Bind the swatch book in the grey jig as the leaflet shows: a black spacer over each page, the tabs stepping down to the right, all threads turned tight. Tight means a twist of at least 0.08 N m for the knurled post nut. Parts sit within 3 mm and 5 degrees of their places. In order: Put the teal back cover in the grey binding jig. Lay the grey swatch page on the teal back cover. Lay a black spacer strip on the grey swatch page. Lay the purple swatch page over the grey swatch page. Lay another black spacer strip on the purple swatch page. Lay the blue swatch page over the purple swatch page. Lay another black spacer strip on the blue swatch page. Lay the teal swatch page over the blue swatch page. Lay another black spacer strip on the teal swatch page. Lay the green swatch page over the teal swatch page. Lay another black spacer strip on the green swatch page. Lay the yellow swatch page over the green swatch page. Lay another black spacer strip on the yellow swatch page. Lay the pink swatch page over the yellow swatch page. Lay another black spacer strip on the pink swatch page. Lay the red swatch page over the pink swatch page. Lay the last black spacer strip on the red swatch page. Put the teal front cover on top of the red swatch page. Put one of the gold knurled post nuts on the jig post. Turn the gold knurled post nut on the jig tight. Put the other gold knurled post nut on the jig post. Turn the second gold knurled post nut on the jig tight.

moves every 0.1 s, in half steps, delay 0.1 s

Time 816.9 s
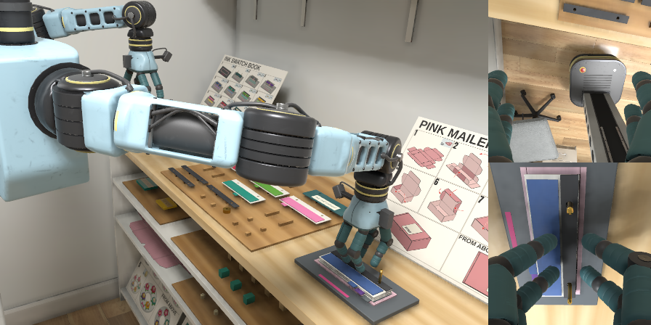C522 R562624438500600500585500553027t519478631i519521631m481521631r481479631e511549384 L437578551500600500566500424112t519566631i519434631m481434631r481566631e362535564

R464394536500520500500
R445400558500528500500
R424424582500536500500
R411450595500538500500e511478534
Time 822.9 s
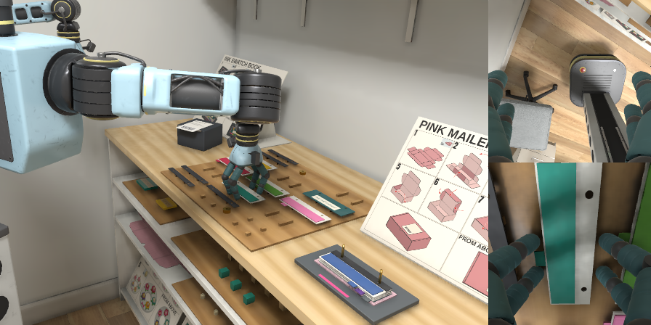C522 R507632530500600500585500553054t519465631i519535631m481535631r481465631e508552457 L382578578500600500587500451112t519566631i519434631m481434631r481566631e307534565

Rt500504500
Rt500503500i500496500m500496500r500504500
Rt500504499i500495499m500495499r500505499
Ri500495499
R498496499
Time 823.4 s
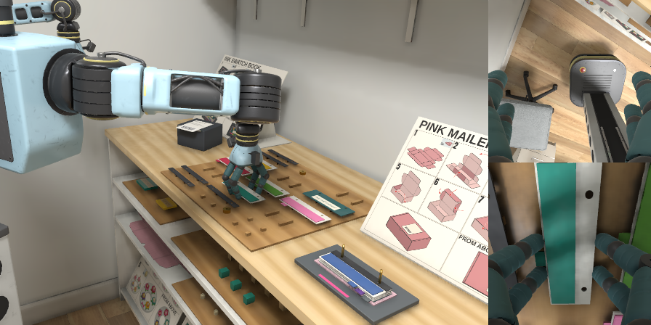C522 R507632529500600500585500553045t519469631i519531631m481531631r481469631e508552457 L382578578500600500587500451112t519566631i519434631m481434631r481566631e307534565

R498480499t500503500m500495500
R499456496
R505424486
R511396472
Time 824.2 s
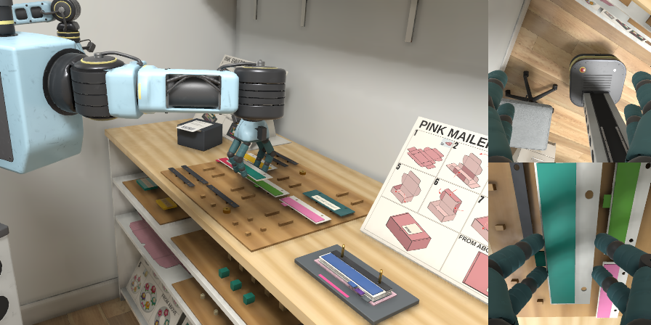C522 R511611522500600501585499553045t519469631i519530631m481530631r481469631e509547447 L382578578500600500587500451112t519566631i519434631m481434631r481566631e307534565

R564450370
R568472363
R571488360
R570494356
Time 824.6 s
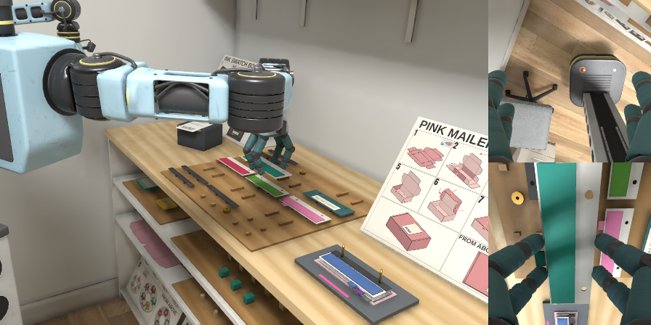C522 R521603503500600501585499553045t519469631i519530631m481530631r481469631e507546429 L382578578500600500587500451112t519566631i519434631m481434631r481566631e307534565

R570498356
R570500354e452514411
R570500354e451518422
R568500356498502500500e453516430
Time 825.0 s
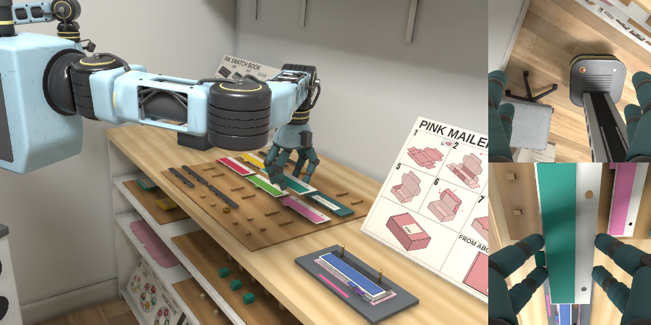C522 R532603481500600501585499553045t519470631i519530631m481530631r481469631e500548413 L382578578500600500587500451112t519566631i519434631m481434631r481566631e307535565

R568500356e456516441
R568504356
R566514357
R565526359
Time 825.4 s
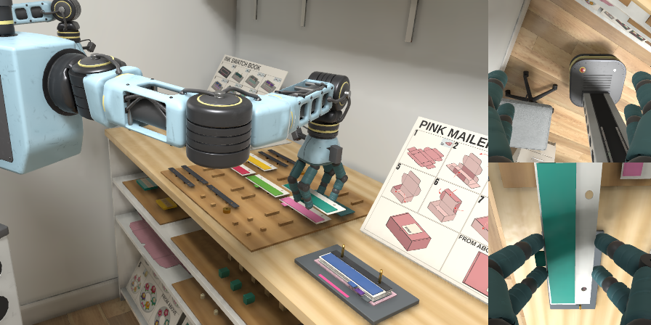C522 R543603459499600501585500552045t519470631i519530631m481530631r481469631e493550402 L382578578500600500587500451112t519566631i519434631m481434631r481566631e308534565

R561546369
R554562383
R540572413e492510494
R523570446
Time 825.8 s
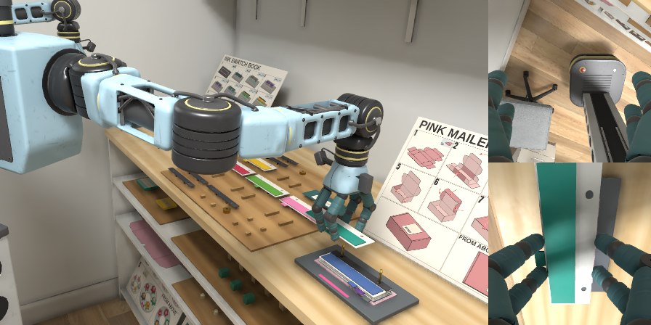C522 R553610440499600501585501552045t519470631i519530631m481530631r481469631e489551398 L382578578500600500587500451112t519566631i519434631m481434631r481566631e308534565

R511556472
R503540487
R499522494
R498510499
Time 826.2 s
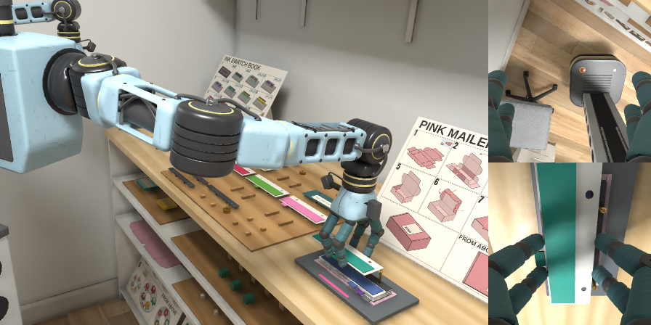C522 R555619435499600500585500552045t519470631i519530631m481530631r481469631e489552398 L382578578500600500587500451112t519566631i519434631m481434631r481566631e308534565

hold
hold
hold
R504500499
R510500498
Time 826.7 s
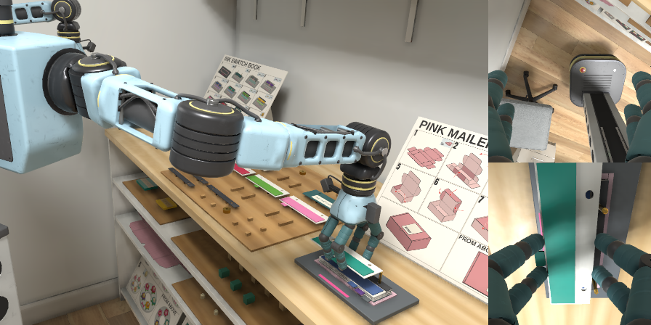C522 R555620435500600500585500552045t519470631i519530631m481530631r481469631e489552398 L382578578500600500587500451112t519566631i519434631m481434631r481566631e308534565

R515500496
R519498495
R519498495
R517500496
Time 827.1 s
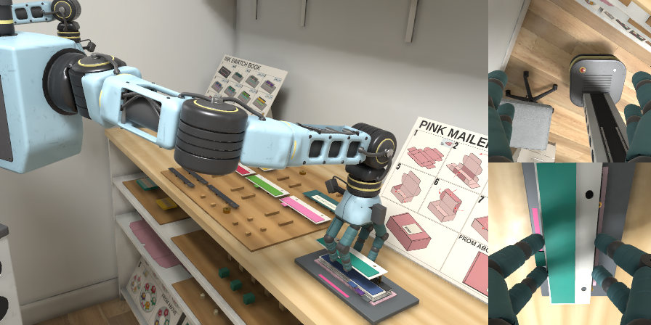C522 R558620434500600500585500552045t519470631i519530631m481530631r481469631e490552400 L382578578500600500587500451112t519566631i519434631m481434631r481566631e308534565

R514500497
R509500496
R505500497
R501502498
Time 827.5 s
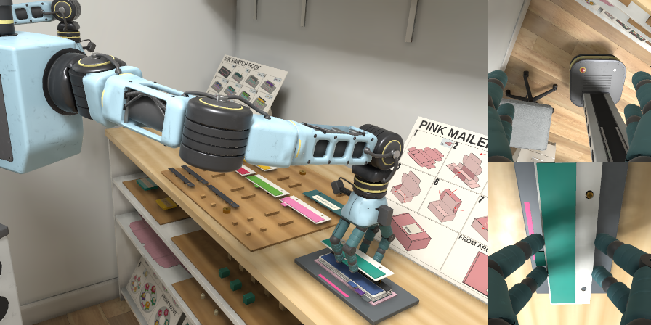C522 R560621434500600500585500552045t519470631i519530631m481530631r481469631e492552401 L382578578500600500587500451112t519566631i519434631m481434631r481566631e308534565

R500502500
R498504500
R498504500
R498506499
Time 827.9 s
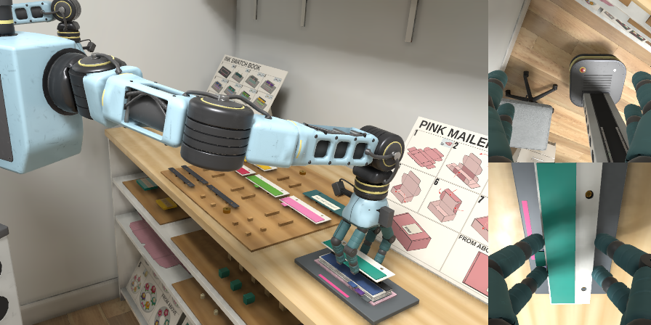C522 R560621434500600500585500552045t519470631i519530631m481530631r481469631e492552402 L382578578500600500587500451112t519566631i519434631m481434631r481566631e308534565

R498504499
hold
hold
hold
R496508499
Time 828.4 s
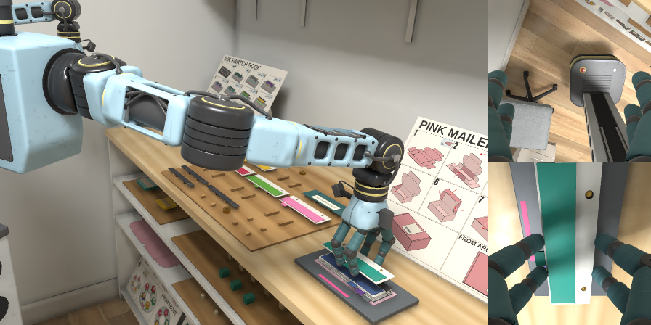C522 R560622434500600500585500552045t519470631i519530631m481530631r481469631e493552402 L382578578500600500587500451112t519566631i519434631m481434631r481566631e308534565

R496518499
R496524499
R498526499
R498518499
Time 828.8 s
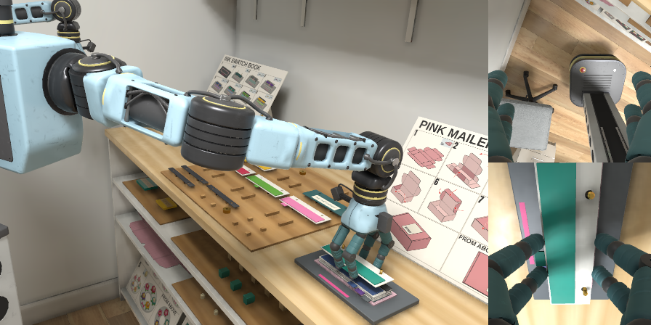C522 R560625434500600500585500552045t519470631i519530631m481530631r481469630e493552402 L382578578500600500587500451112t519566631i519434631m481434631r481566631e308534565

hold
hold
hold
hold
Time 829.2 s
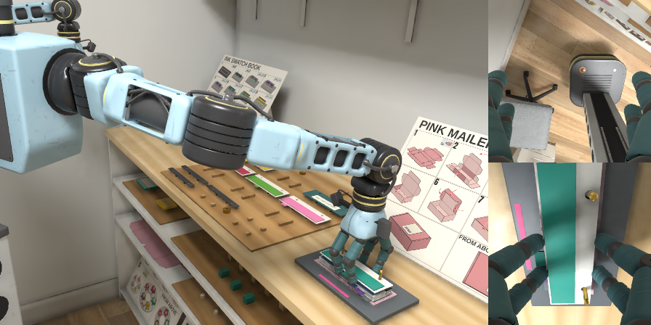C522 R560627434500600500585500552045t519470631i519530631m481530631r481470630e493552403 L382578578500600500587500451112t519566631i519434631m481434631r481566631e308534565

Rt500501500i500498500m500498500r500502500
R498496500t500499500i500499500m500499500r500499500
R498494500t500498500i500502500m500502500r500498500
R498490500t500496500i500504500m500504500r500496500
R498474499i500504500m500504500
R496454501m500504500
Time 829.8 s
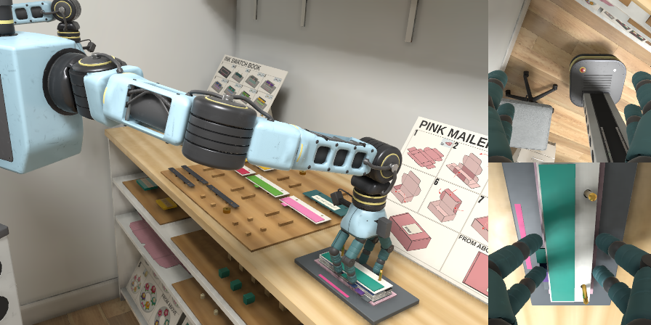C522 R560626434500600500585500552050t519467631i519533631m481533631r481467631e493552403 L382578578500600500587500451112t519566631i519434631m481434631r481566631e308534565

R490422511i500502500m500502500
R482400527t500499500
R465396557e494502493
R449406583
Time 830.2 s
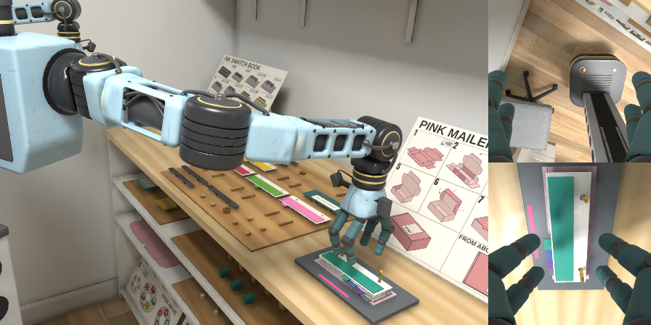C522 R559615436500600500585500552054t519465631i519535631m481535631r481465631e492551401 L382578577500600500587500451112t519566631i519434631m481434631r481566631e308534565

R435426608
R426448622
R420468630
R417484633
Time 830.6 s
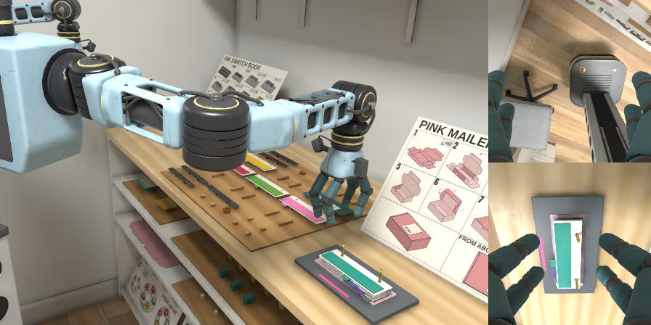C522 R550604452501600500586500552054t519465631i519535631m481535631r481465631e492551401 L382578578500600500587500451112t519566631i519434631m481434631r481566631e308534565

R415492635
R413498636
R411498635
R408500633
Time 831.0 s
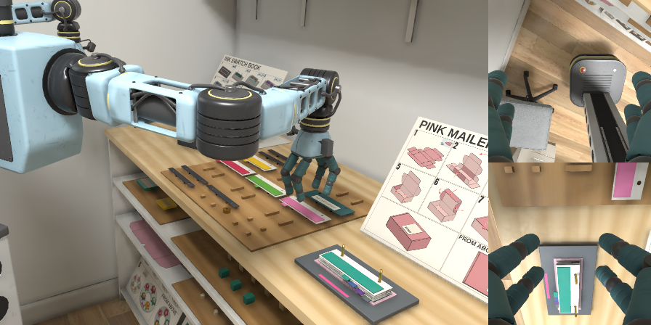C522 R538603473500600499586500552054t519465631i519535631m481535631r481465631e496549407 L382578578500600500587500451112t519566631i519434631m481434631r481566631e308534565

R406500632
R406500632
R405500630
R403500630
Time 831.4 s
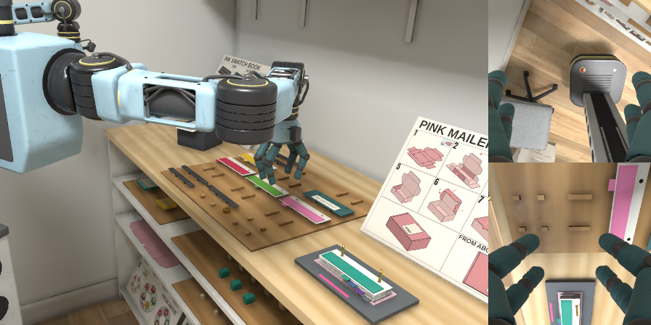C522 R524603493500600499586500552054t519465631i519535631m481535631r481465631e503547418 L382578578500600500587500451112t519566631i519434631m481434631r481566631e308534565

R401498627e529484612
R400498625e522482618
R398498624e515482624
R398500624e507484630
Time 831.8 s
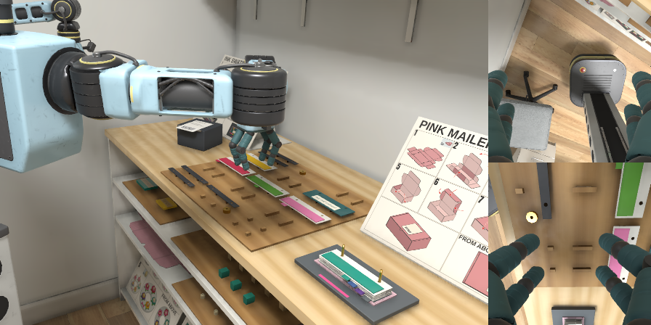C522 R510603513500600499585500552054t519465631i519535631m481535631r481465631e508545434 L382578578500600500587500451112t519566631i519434631m481434631r481566631e307534565

R395500622e497484633
R395500620
R394500618502498500500
R392504617
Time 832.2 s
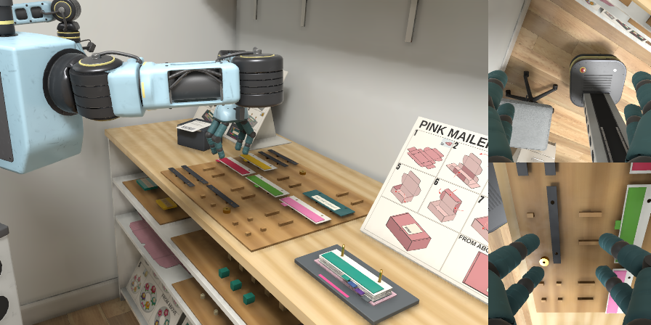C522 R494603532500600499585501552054t519465631i519535631m481535631r481465631e508543454 L382578578500600500587500451112t519566631i519434631m481434631r481566631e307534565

R392514617
R395528612e445510632
R404550601e440518621
R419568585
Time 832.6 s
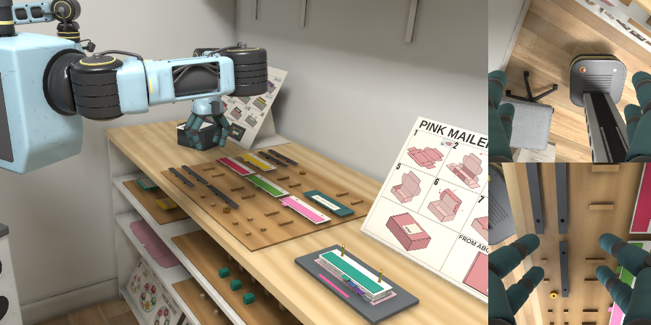C522 R479606550500600499585500552054t519465631i519535631m481535631r481465631e503543475 L382578578500600500587500451112t519566631i519434631m481434631r481566631e307534565

R443574558
R467568531
R487546512
hold
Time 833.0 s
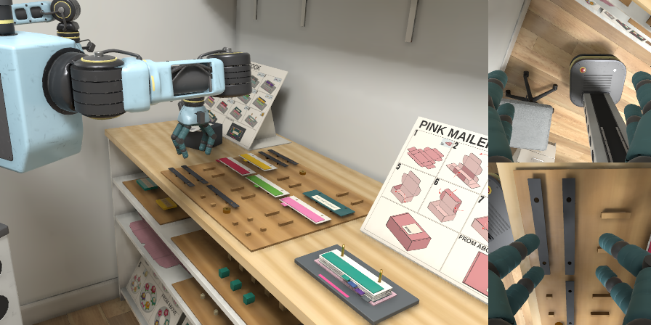C522 R470616559500600499585500553054t519465631i519535631m481535631r481465631e495547488 L382578578500600500587500451112t519566631i519434631m481434631r481566631e307534564

hold
hold
hold
R500500498
hold
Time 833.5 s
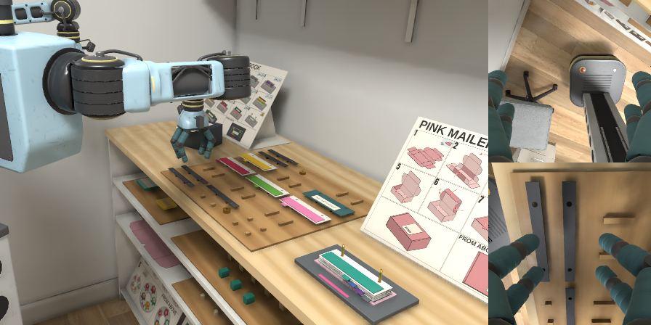C522 R470618559500600500585500553054t519465631i519535631m481535631r481465631e495548488 L382578578500600500587500451112t519566631i519434631m481434631r481566631e307534564

hold
R501500498
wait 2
R501508496t500512500i500488500m500488500r500512501
R502516493
R502524493t500512500i500488500m500488500r500512500
R502528493t500504499i500494499m500494499r500505499
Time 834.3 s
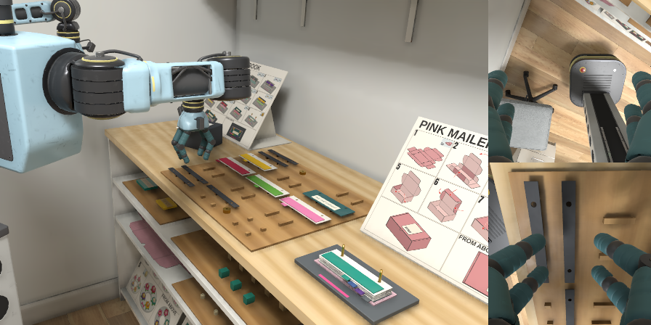C522 R470619559500600500585500553039t519473631i519528631m481528632r481473631e495549488 L382578578500600500587500451112t519566631i519434631m481434631r481566631e307534564

R502530493t500511497i500483495m500482495r500517495
R502530491t500504499i500494498m500493498r500506498
R502530493t500510497i500485495m500485495r500515495
R502528493t500497502i500506502m500506502r500494502
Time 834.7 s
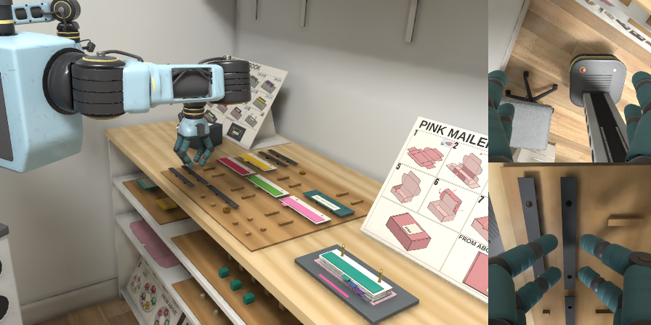C522 R470624558500600500585500553016t519483629i519515629m481514629r481485629e495551488 L382578578500600500587500451112t519566631i519434631m481434631r481566631e307534564

R500530494t500496502i500507503
R499528496
R499528496
R500524498
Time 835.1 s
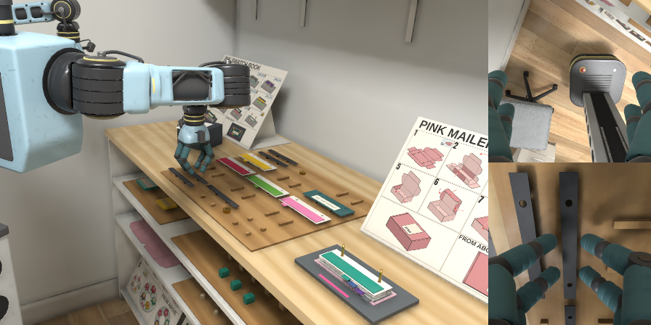C522 R470629558500600500585500553022t519480631i519519631m481518630r481481630e495553488 L382578578500600500587500451112t519566631i519434631m481434631r481566631e307534564

R501518498
hold
hold
hold
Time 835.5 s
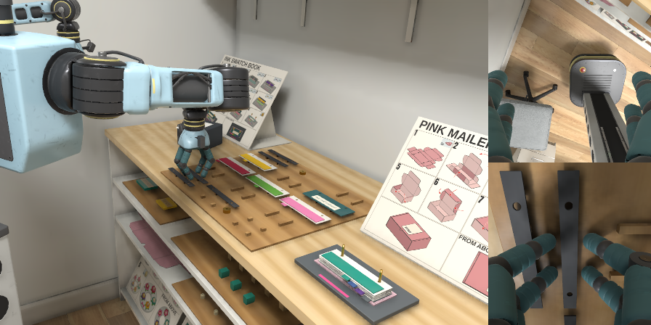C522 R471632558500600500585500553024t519480631i519520631m481520631r481480631e494555488 L382578578500600500587500451112t519566631i519434631m481434631r481566631e307534564

Rt500505500i500495500m500496500r500504500
hold
Rt500505500m500496500r500504500
Rt500501500i500498500m500499500r500501500
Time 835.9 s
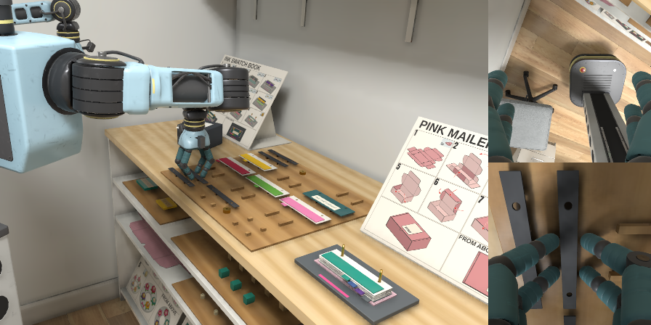C522 R471632558500600500585500553017t519484631i519517631m481517631r481483631e495555488 L382578578500600500587500451112t519566631i519434631m481434631r481566631e307534564

R499500496t500503499i500495499m500495499r500505499
Rt500504499
hold
Ri500495498
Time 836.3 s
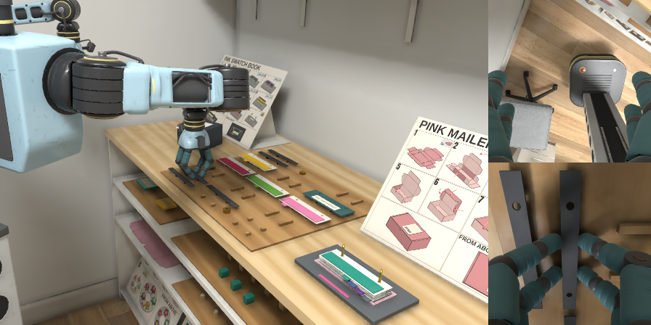C522 R471632558500600500585500553013t519486631i519515631m481515631r481485630e495555488 L382578578500600500587500451112t519566631i519434631m481434631r481566631e307534565

R500496498
R500482498t500502499m500496499e499486504
R501460498i500496499
R508426490
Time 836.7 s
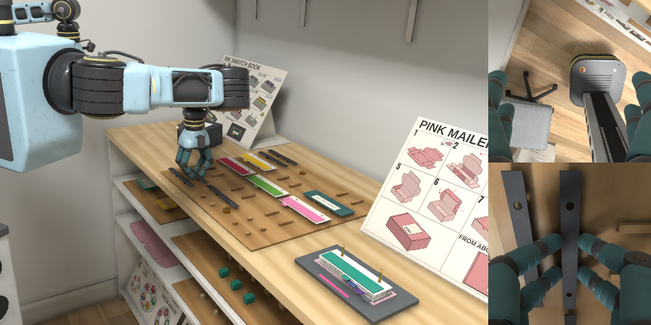C522 R470631558500600500585500553013t519486631i519515631m481514631r481485631e495555488 L382578578500600500587500451112t519566631i519434631m481434631r481566631e307534564

R517398477
R535384458
R553384441
R571400422e545454412
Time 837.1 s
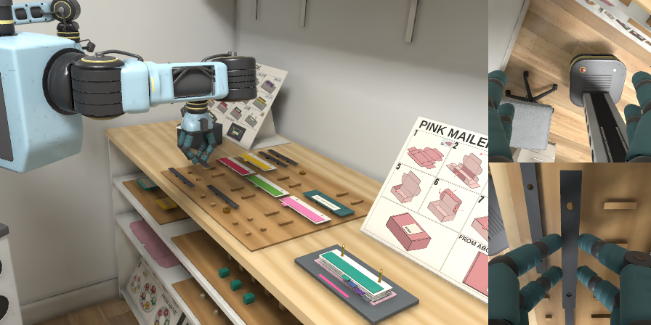C522 R474616554500600501585500553013t519486631i519515631m481514631r481485631e498548484 L382578578500600500587500451112t519566631i519434631m481434631r481566631e307534564

R583420406
R592446394
R597468386
R600484383
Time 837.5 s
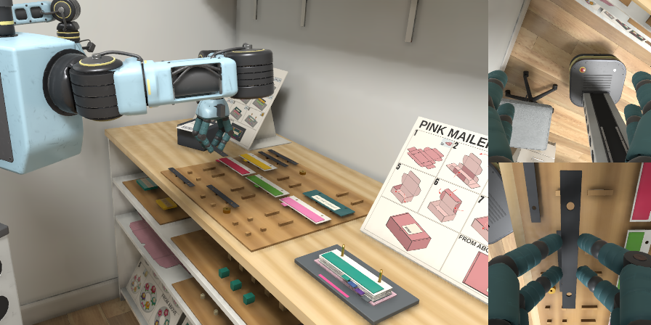C522 R486604541500600501585499553013t519486631i519515631m481514631r481485631e505542469 L382578578500600500587500451112t519566631i519434631m481434631r481566631e307535564

R601494379
R601498379
R599498377
R596500376
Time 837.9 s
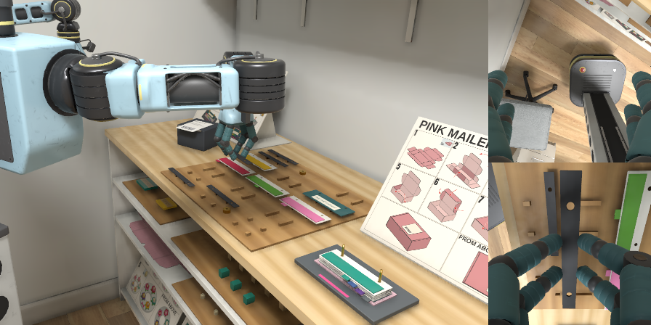C522 R502603523500600501585500553013t519486631i519515631m481514631r481485631e509544448 L382578578500600500587500451112t519566631i519434631m481434631r481566631e307535564

R594500375
R593500373
R593500373
R591500371
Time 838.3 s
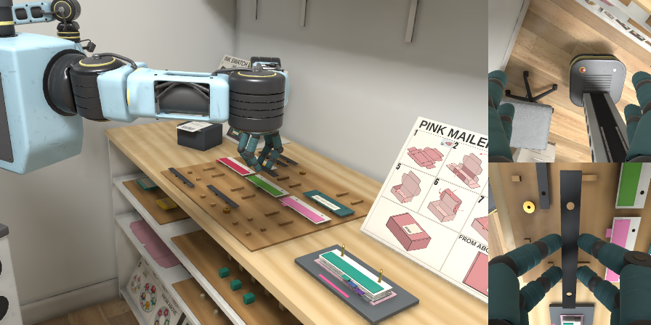C522 R516603504500600501585500553013t519486631i519515631m481514631r481485631e507546430 L382578578500600500587500451112t519566631i519434631m481434631r481566631e307535565

R588500370
R586500368
R584500369e461514428 Le502500501
R583500367e461516438
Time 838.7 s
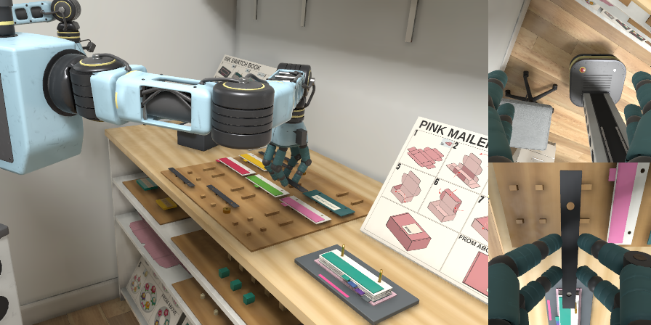C522 R530603485500600501585500553013t519486631i519515631m481514631r481485631e501548415 L382578578500600500587500451112t519566631i519434631m481434631r481566631e307535565

R581500367498502500500
R579502366
R577504367
R577512367
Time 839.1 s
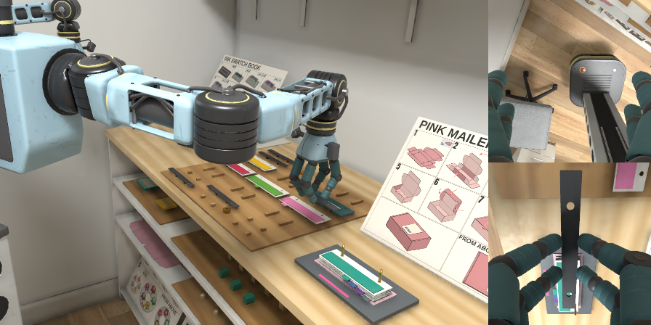C522 R543603464499600501585500552013t519486631i519515631m481514631r481485631e496550406 L382578578500600500587500451112t519566631i519434631m481434631r481566631e308534565

R574524369500500498500
R568546379
R559562392e494508493
R544570421
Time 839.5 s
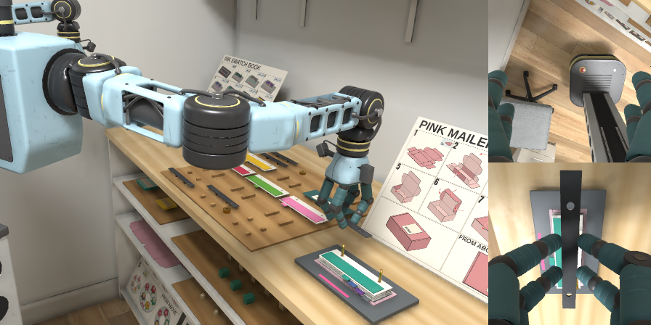C522 R554608445499600501585500552013t519486631i519515631m481514631r481485631e492551401 L382578578500600500587500451112t519566631i519434631m481434631r481566631e308534565

R526568450
R512554476
R504538491
R499522496
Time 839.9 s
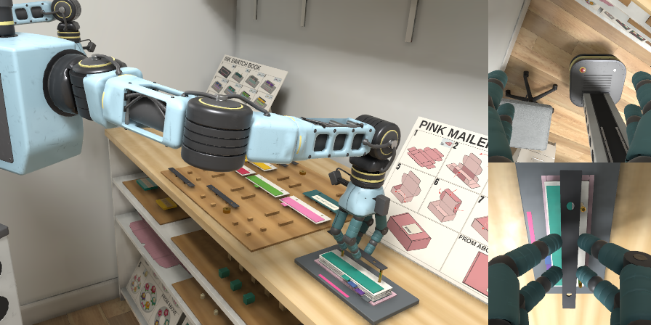C522 R559618437499600500585500552013t519486631i519515631m481514631r481485631e492552402 L382578578500600500587500451112t519566631i519434631m481434631r481566631e308535565

R498510499
hold
hold
hold
hold
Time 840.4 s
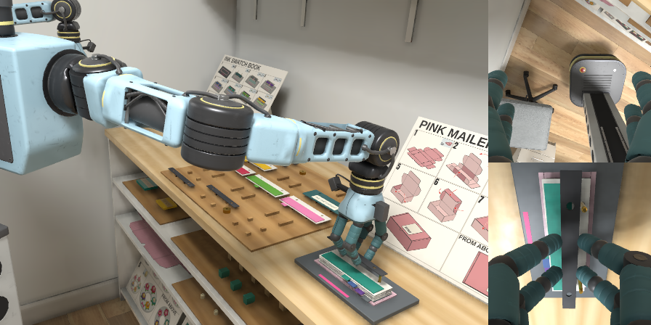C522 R559620437500600500585500552013t519486631i519515631m481514631r481485631e492552402 L382578578500600500587500451112t519566631i519434631m481434631r481566631e308535565

hold
R496496501
hold
hold
R496498501
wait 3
R506498500
R513498501500498500500
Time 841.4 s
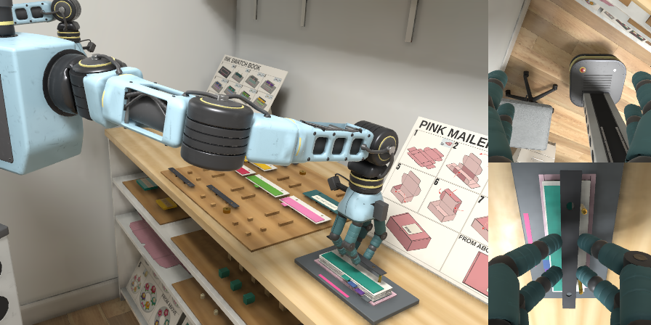C522 R559620437500600500585500552013t519486631i519515631m481514631r481485631e492552402 L382578578500600500587500451112t519566631i519434631m481434631r481566631e308535565

R519498501500496500500
R519500501
hold
R506500500
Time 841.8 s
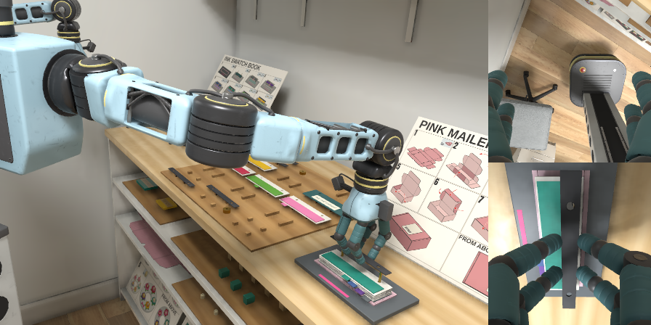C522 R561620438499600500585500553013t519486631i519515631m481514631r481485631e494551404 L382578578500600500587500451112t519566631i519434631m481434631r481566631e308535565

R502500500
R500502500
hold
R498504499
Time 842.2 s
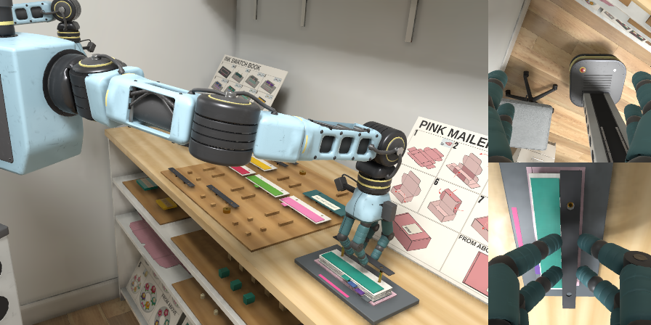C522 R563621438500600500584500553013t519486631i519515631m481514631r481485631e495551405 L382578578500600500587500451112t519566631i519434631m481434631r481566631e308535565

R498506499
R498506499
hold
hold
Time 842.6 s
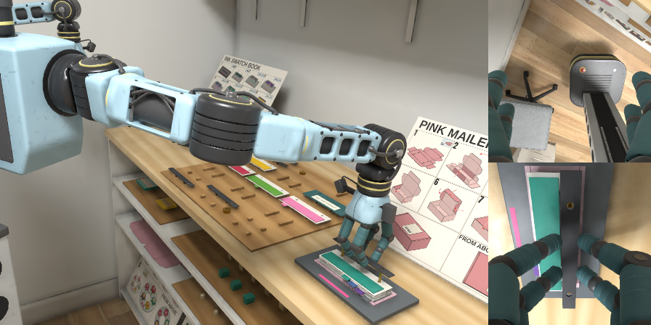C522 R563622438500600500584500554013t519486631i519515631m481514631r481485631e495551405 L382578578500600500587500451112t519566631i519434631m481434631r481566631e308535565

hold
hold
R496506499
R496512499t500501500r500504499
R496518499
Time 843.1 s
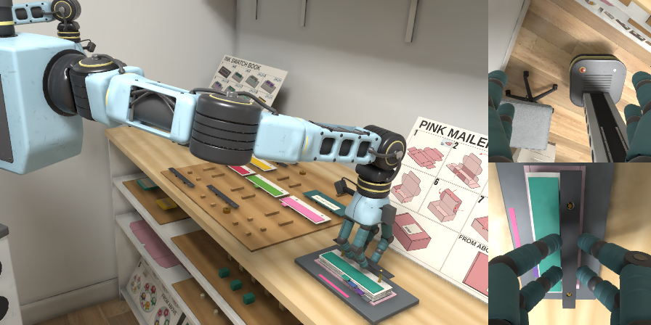C522 R563622438500600500584500554013t519486631i519515631m481514631r481485631e495551405 L382578578500600500587500451112t519566631i519434631m481434631r481566631e308535565

R498518499
hold
R498506499
hold
